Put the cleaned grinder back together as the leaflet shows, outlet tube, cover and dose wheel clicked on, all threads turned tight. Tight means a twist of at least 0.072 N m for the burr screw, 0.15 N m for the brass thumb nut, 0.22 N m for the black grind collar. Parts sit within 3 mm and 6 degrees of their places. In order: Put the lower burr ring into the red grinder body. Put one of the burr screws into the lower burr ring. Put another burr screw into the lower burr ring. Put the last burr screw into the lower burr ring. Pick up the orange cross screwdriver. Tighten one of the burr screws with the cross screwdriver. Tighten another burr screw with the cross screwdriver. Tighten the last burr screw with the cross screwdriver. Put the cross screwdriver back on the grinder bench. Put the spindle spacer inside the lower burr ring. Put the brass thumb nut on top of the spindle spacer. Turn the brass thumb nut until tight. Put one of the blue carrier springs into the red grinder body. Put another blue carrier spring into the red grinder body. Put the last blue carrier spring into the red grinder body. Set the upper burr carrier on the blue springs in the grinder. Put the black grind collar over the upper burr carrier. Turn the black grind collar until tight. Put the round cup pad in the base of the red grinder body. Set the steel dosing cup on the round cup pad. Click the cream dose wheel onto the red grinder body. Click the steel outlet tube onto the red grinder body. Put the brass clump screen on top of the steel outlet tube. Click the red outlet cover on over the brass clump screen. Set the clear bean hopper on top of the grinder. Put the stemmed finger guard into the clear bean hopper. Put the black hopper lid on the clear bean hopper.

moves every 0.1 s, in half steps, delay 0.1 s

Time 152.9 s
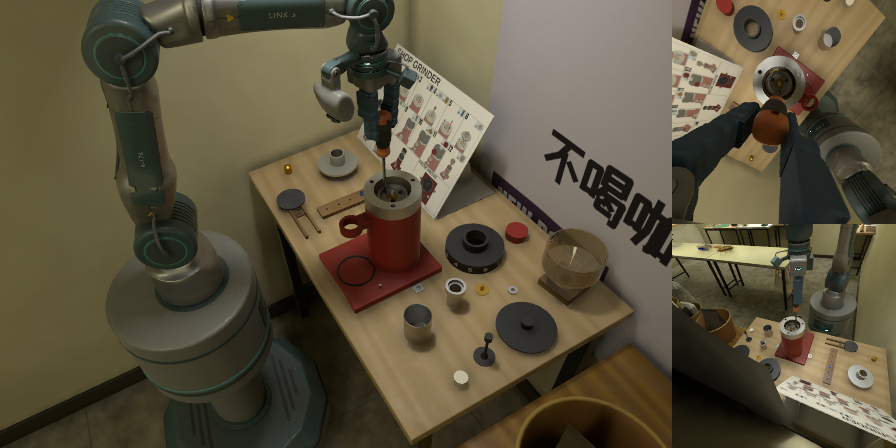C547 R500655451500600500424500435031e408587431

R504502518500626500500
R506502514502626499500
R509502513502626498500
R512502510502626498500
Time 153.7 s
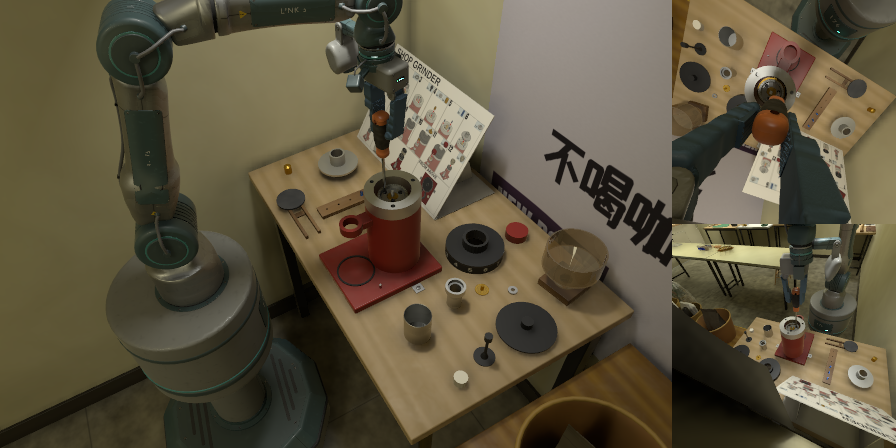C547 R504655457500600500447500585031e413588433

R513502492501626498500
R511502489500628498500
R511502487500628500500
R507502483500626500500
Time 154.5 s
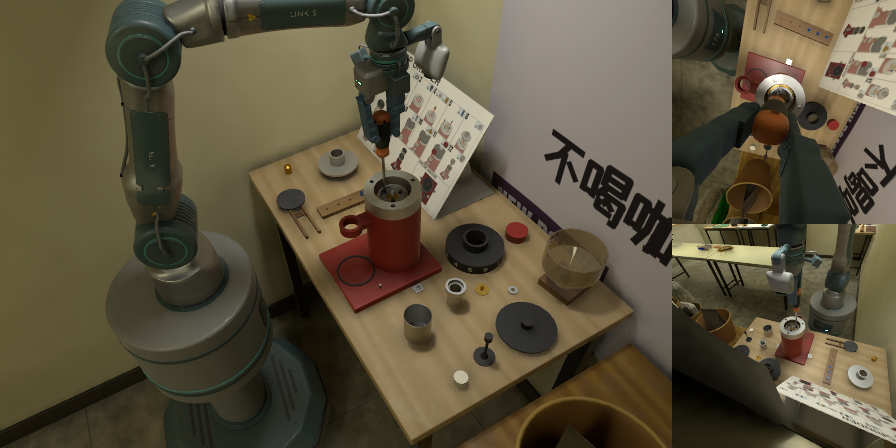C547 R509655452501600500593499538031e416589433

R488502486500626500500
R483502487500626500500
R483502490500620500500
R488502495500578500500
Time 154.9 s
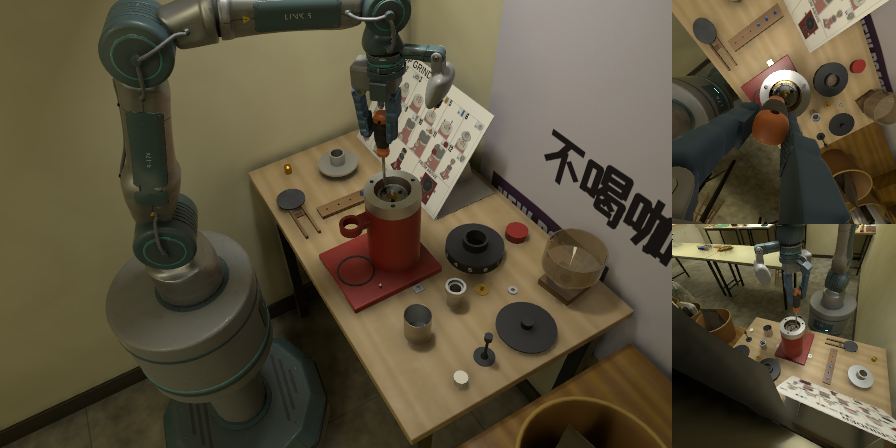C547 R507655449501600500589499454031e414589432

R493502498500534500500
hold
hold
R497492500
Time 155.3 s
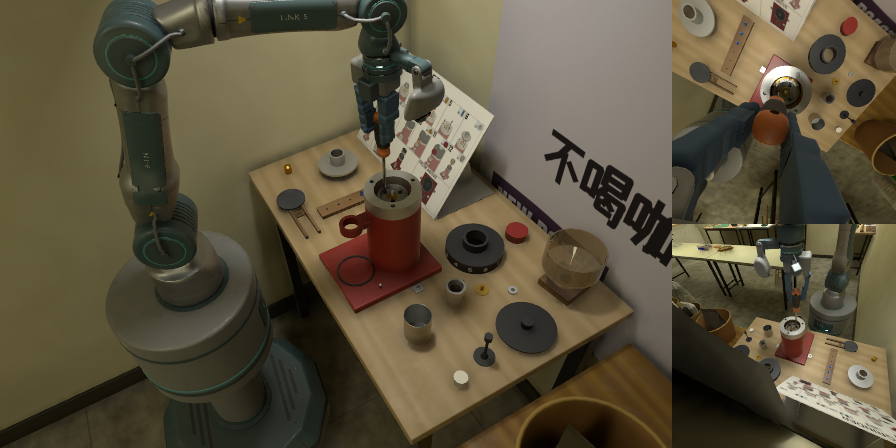C547 R506655448501600500567499425031e413588432

R499484501500490500500
R503482503500450500500
R507490507500406500500
R512496511500380500500
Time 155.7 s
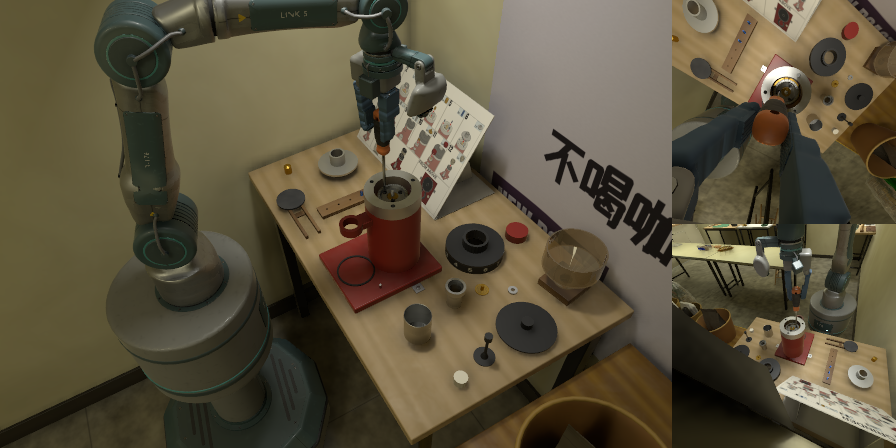C547 R506653449501600499575499434031e413588432

R511498515500376500500
R507498515500376500500
R502498518500376498500
R498498518500376498500
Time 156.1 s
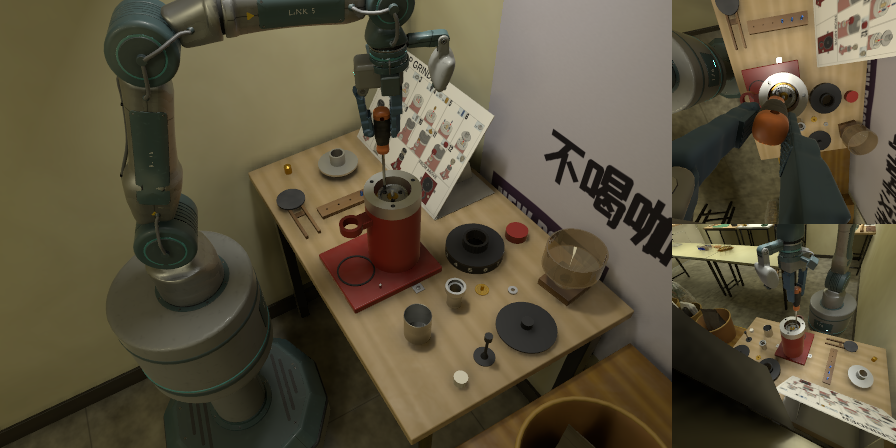C547 R509653451501600500599500513031e416589433

R493496519500374500500
R491498515502374501500
R487498516501374501500
R483498511500376500500
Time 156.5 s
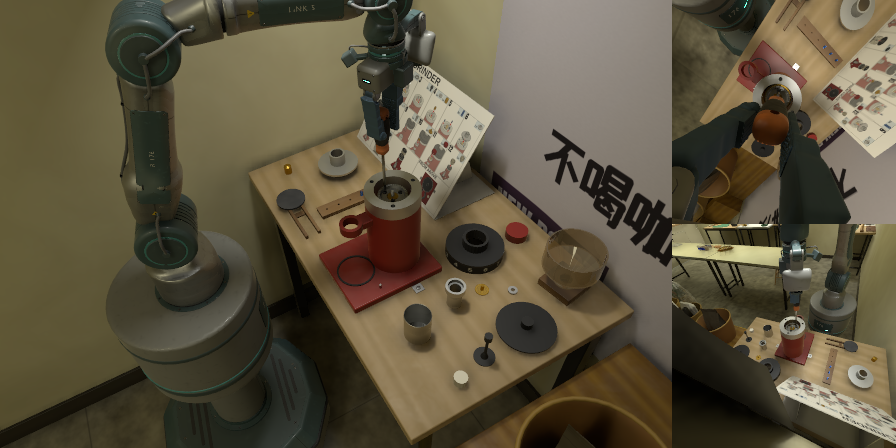C547 R508653455501600501545499589031e415589433

R482496509500374500500
R481498505500374500500
R480498501500374500500
R480498496498376499500
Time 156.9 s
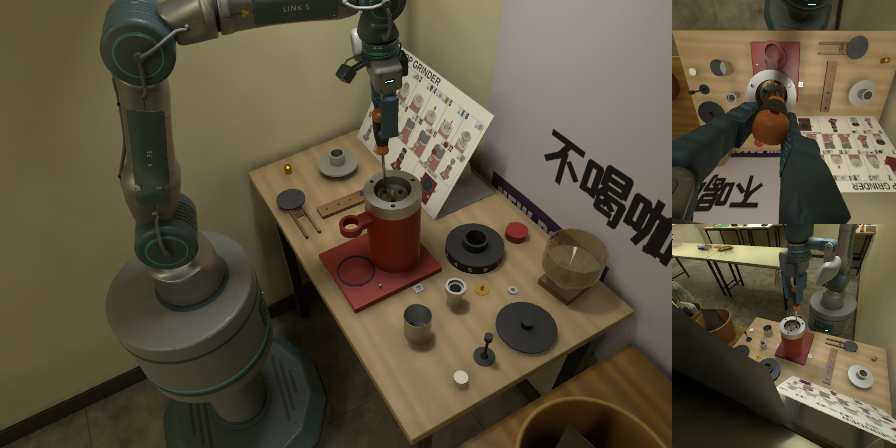C547 R505653457500600501471499596031e413588433

R481496494498374499500
R482498490497374500500
R485498486498374501500
R488498483498376501500
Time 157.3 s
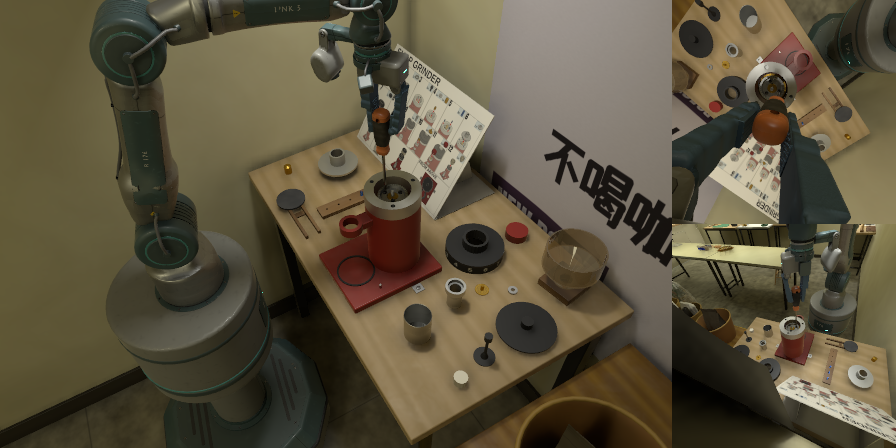C547 R502653456500600500408500539031e410588432

R491498483500374500500
R494498482500374500500
R498498483498382500500
R501498489498424499500
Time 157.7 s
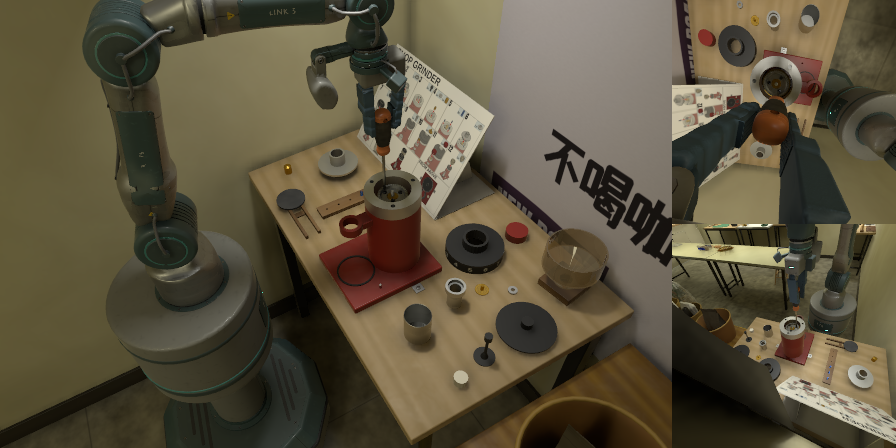C547 R500653452500600500411500455031e408587432

R498498496498468499500
R499496499
hold
hold
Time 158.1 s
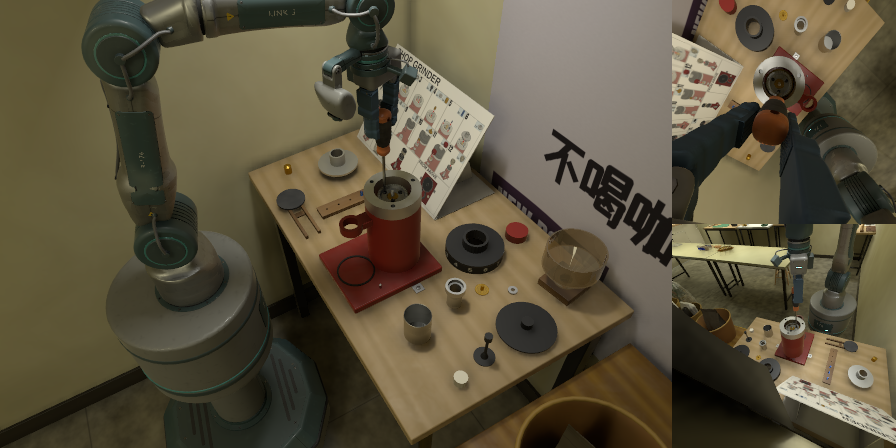C547 R501654451500600499431499427031e408587431

R497498500500498500500
R497500500
R497506500
R497510503501508499500
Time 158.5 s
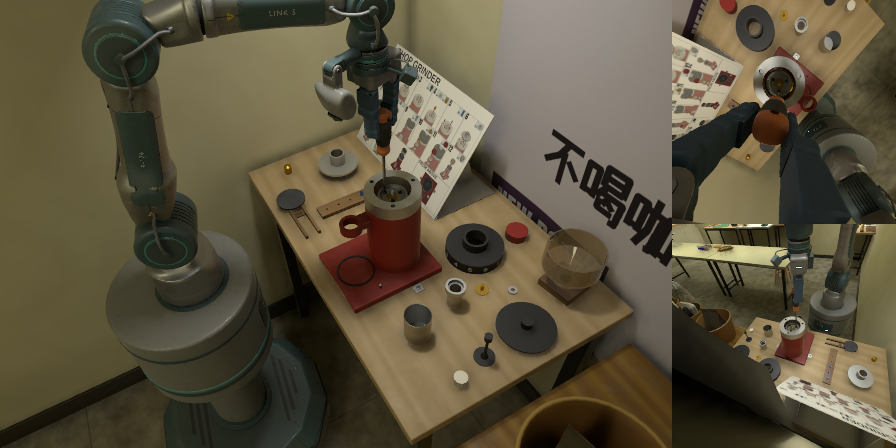C547 R501654451500600499432499427031e408587431

R497508508501548499500
R497502514501594499500
R500500518502620501500
R502500517503626499500
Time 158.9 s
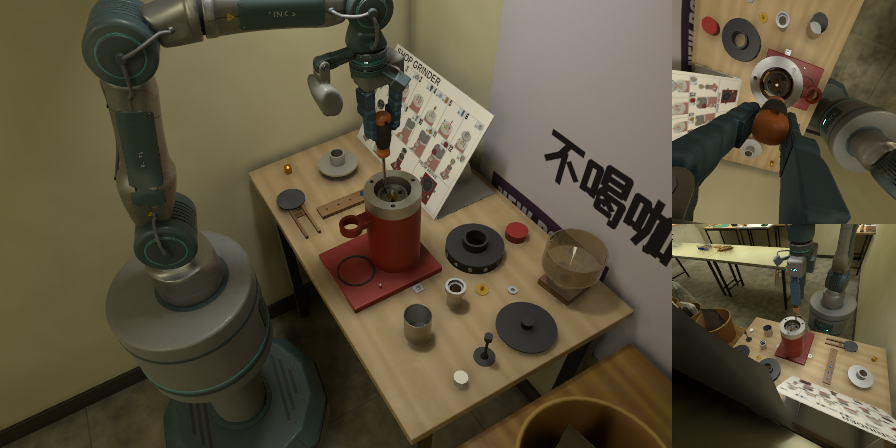C547 R501655453500600499404500471031e409588432

R506502516502626499500
R509502513502626498500
R514500510502626500500
R515500507502626499500
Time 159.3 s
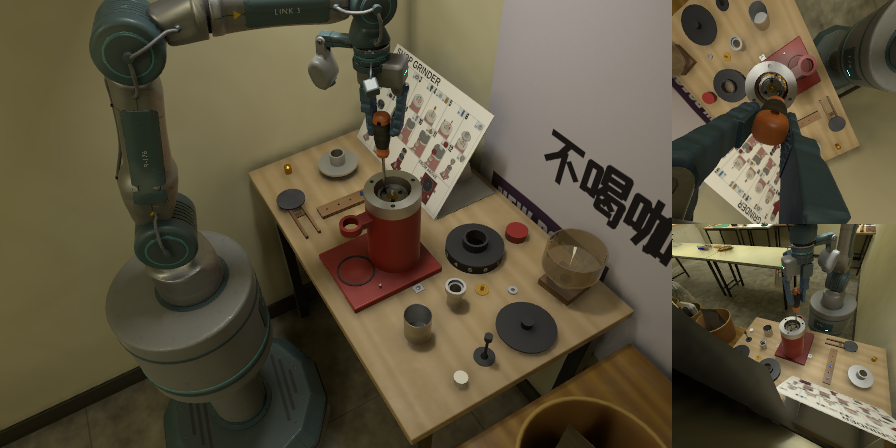C547 R503655456499600499416500554031e411588433

R515500505502626499500
R514500500501626499500
R515500495501626498500
R513500492501628498500
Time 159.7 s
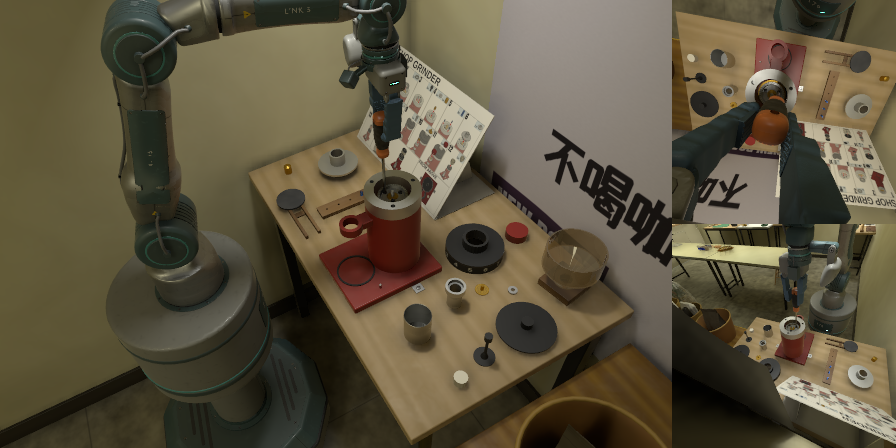C547 R506655457500600500487500599031e414589433

R511500489500628498500
R509500487500626498500
R507500483500626500500
R503500482500626500500
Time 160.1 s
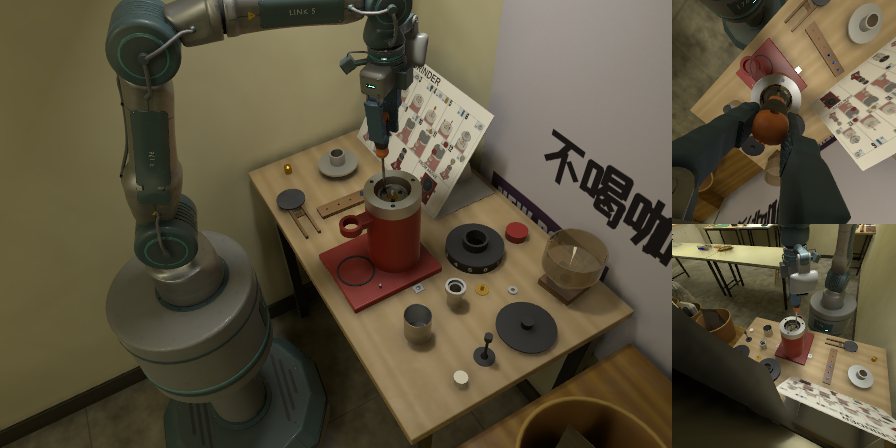C547 R508655455501600500560500580031e415589433

R499500482500626500500
R495500482500626500500
R491500484500626500500
R486502484500626500500
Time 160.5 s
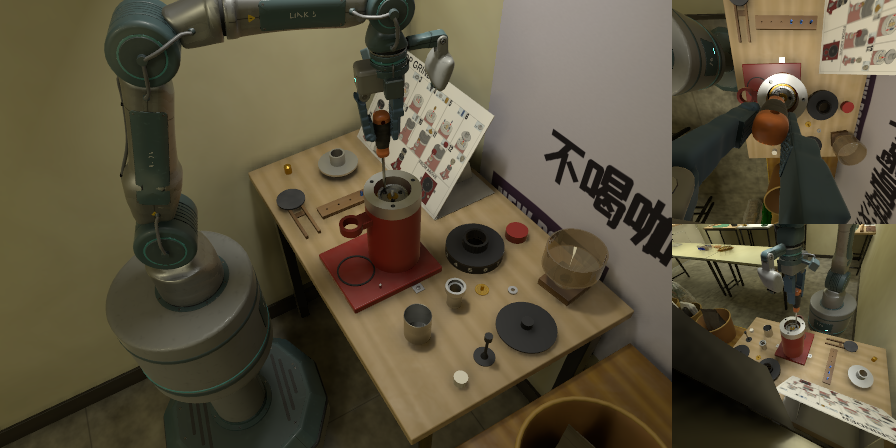C547 R509655451501600500600499506031e416589433

R483500487500628500500
R483502490500620500500
R488502495500578500500
R493500498500532500500
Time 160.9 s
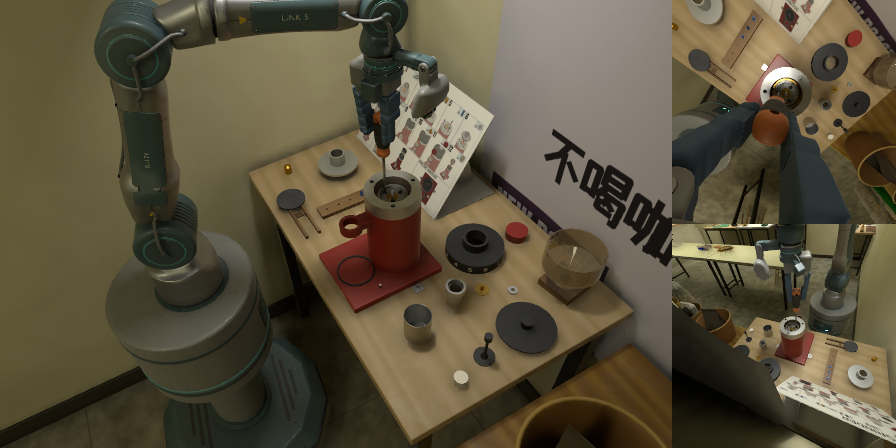C547 R506655449501600500571499430031e413588432

hold
hold
R497492500
R499484502500490500500
R504482504500450500500
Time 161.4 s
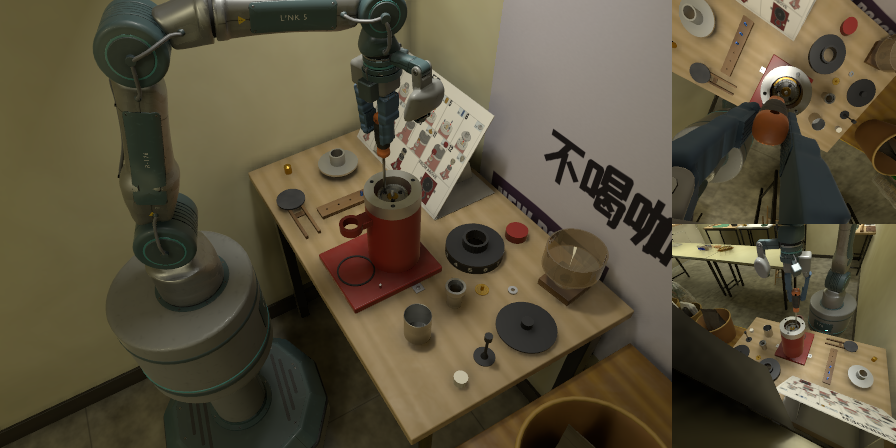C547 R506655449501600500567499426031e412588432

R509490505500406500500
R512496511500380500500
R510498513500376500500
R506498517499376498500
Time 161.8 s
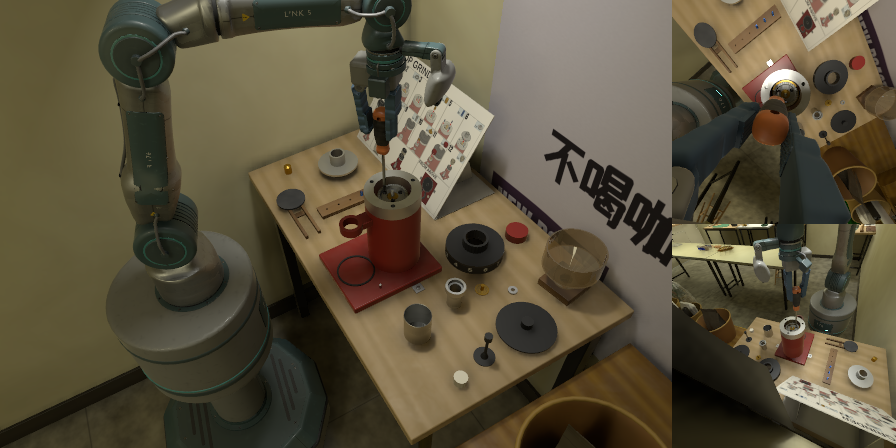C547 R508653450501600500595499470031e414589432

R502498518500376498500
R498496518500374500500
R494496517500374500500
R491498515500374500500
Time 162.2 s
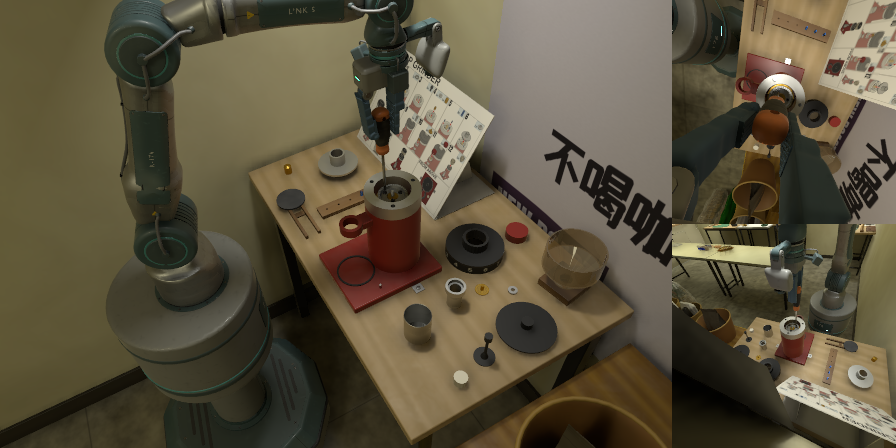C547 R509653454501600500578499562031e416589433

R486498514500374500500
R484498513500374500500
R483498511501376502500
R480498505500376502500
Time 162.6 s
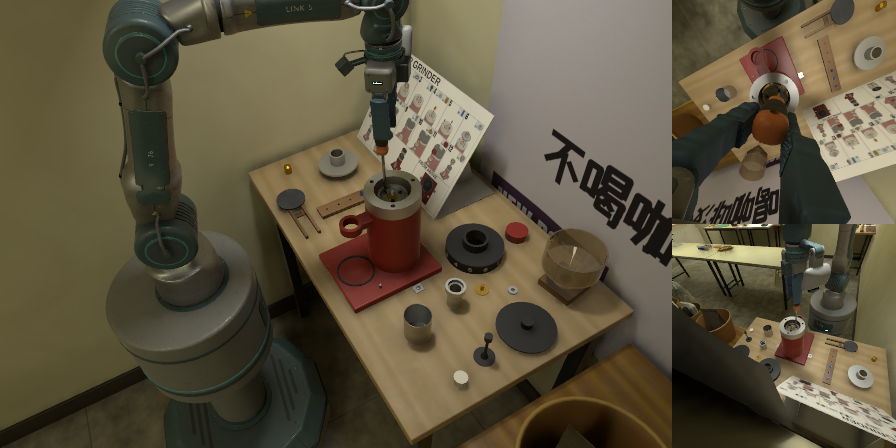C547 R507653456501600500514500599031e414589433

R480498501500374500500
R480498496498374499500
R481496494498374499500
R482498490499374501500
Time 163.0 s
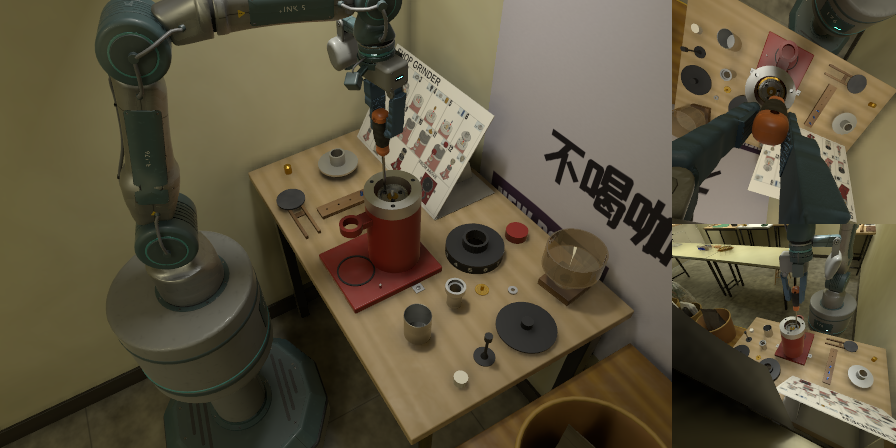C547 R503653457500600501433500574031e411588433

R485498486498374501500
R488498483500376500500
R491496483500376498500
R495498482498374500500
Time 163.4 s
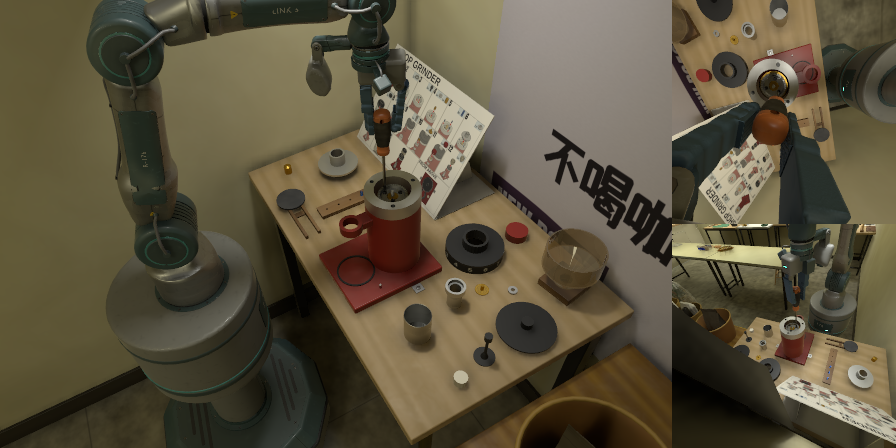C547 R501654454500600500401500486031e408587432

R498498483498382500500
R501498489498422499500
R499498494
R499498499499494499500
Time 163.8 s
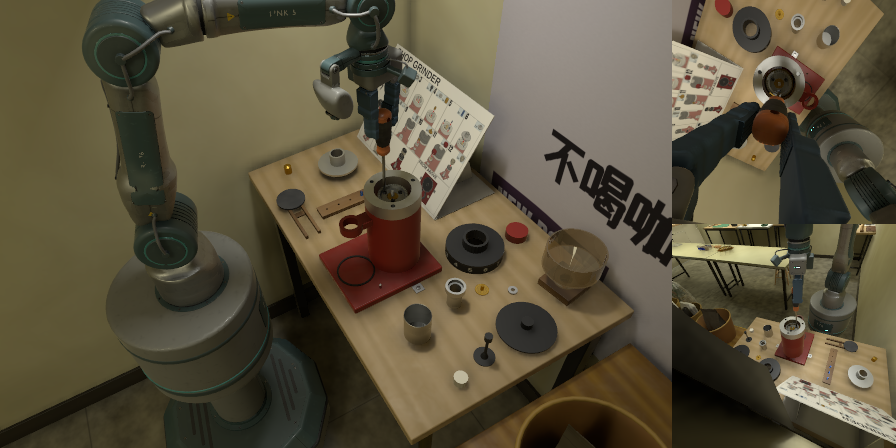C547 R501654451500600500430500429031e408587431

R497498500
hold
R497500500
R497506500
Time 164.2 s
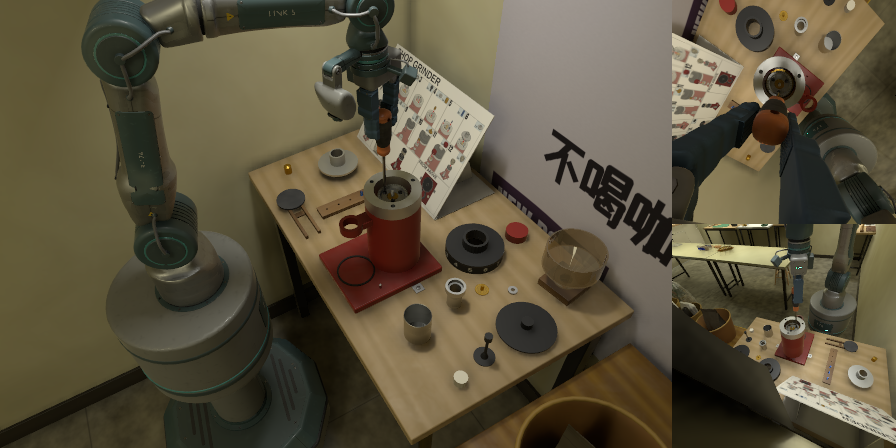C547 R501654451500600499432499427031e408587431

R497510503503526500500
R495506510503572500500
R498502517503608500500
R501502520500622500500
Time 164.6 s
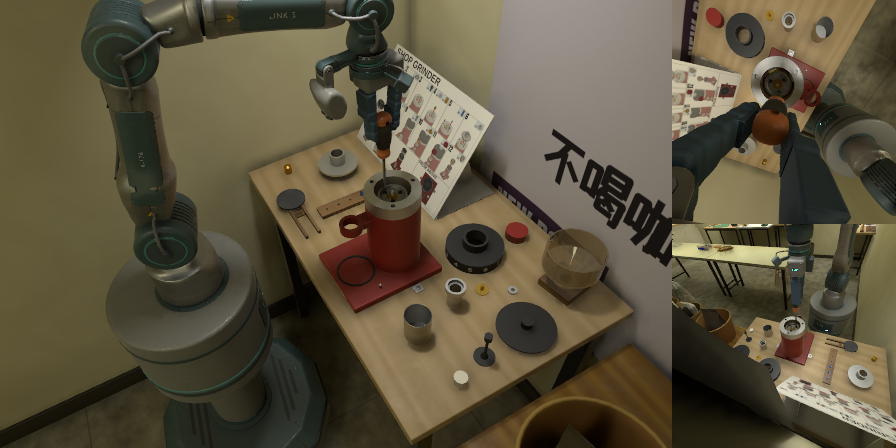C547 R500655452500600500413500452031e408587431

R506500518502626501500
R507500516502626498500
R510500512504626498500
R513500509501626498500
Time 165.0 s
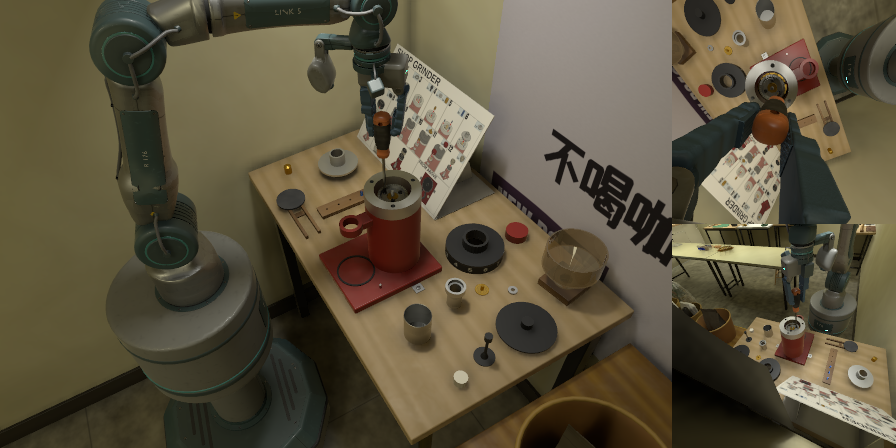C547 R502655456500600499406500535031e410588432

R516500505502626499500
R517500502502626499500
R515500497501626498500
R514500493501626498500
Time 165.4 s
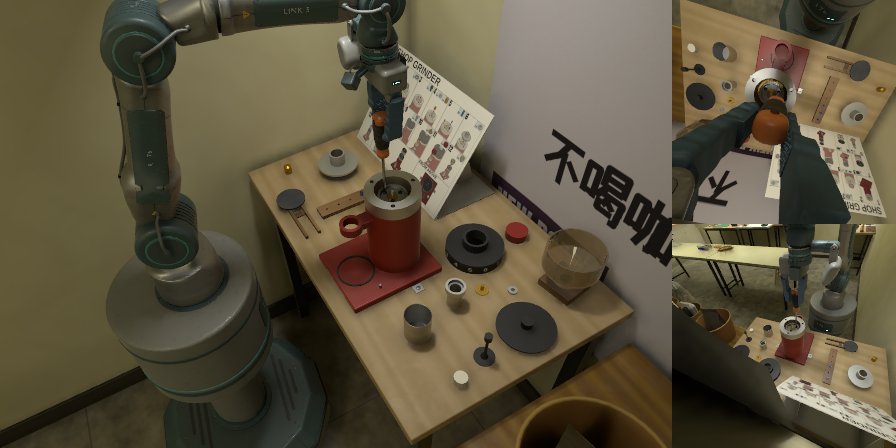C547 R506655457500600500478500597031e414589433

R514500491500626498500
R512502488500626498500
R509500484500626498500
R505500482501626497500
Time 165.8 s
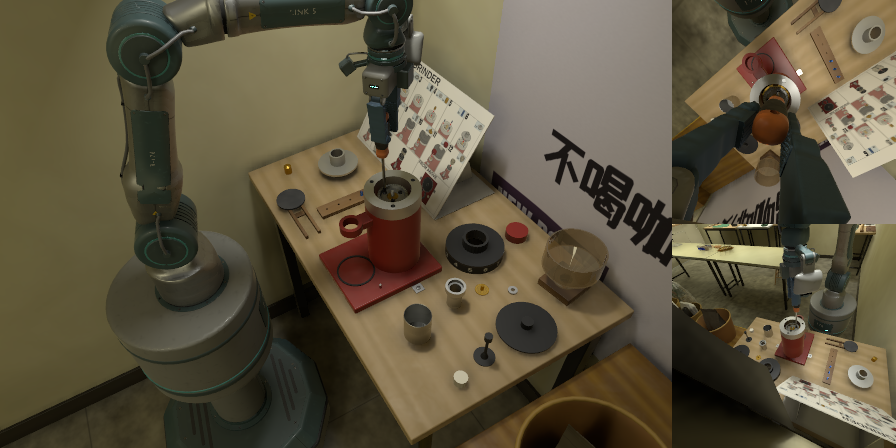C547 R508655455500600500551500586031e416589433

R501500482502626499500
R497500482500626500500
R493502483500626500500
R490502483500626500500
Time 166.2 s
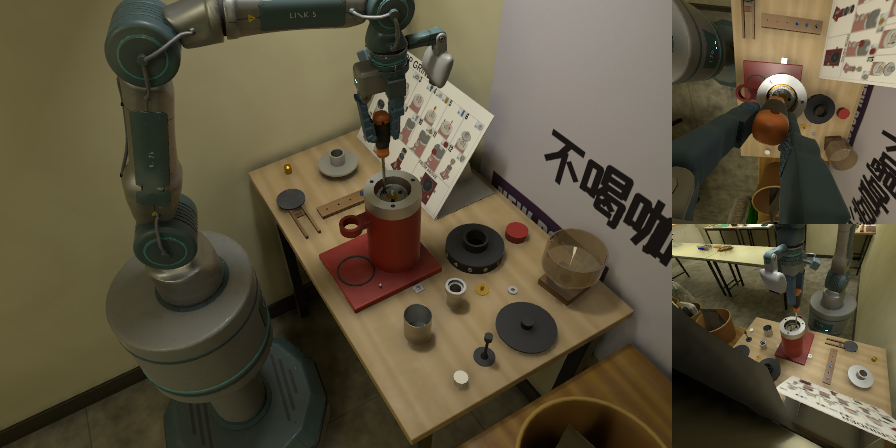C547 R509655451501600500600499505031e415589432

R485502485500626500500
R484502489500626500500
R484502493500598500500
R491502497500552500500
